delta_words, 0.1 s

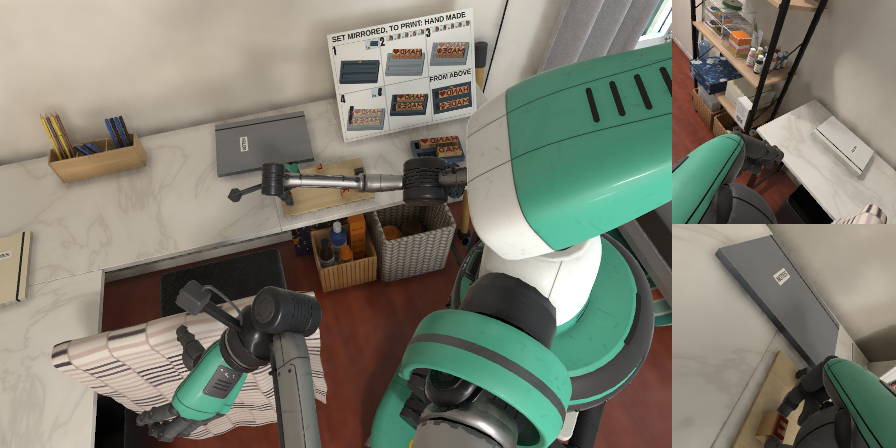R -177 947 767, 21 98 5, -23 0 97, 10, tips 15 28 124, 15 64 125, 6 44 73, -10 40 65, -21 39 59. L -259 603 189, -72 60 36, 28 -22 93, 96, tips 15 12 123, 21 -106 124, 4 -106 125, -13 -107 122, -28 -104 102. Base. Camera 981, -4 81 58, 100 5 0

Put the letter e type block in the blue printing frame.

R right 1 up 4 close 10t502509498i502491498m500500497r500500498l501500498 L right 0 B500500500
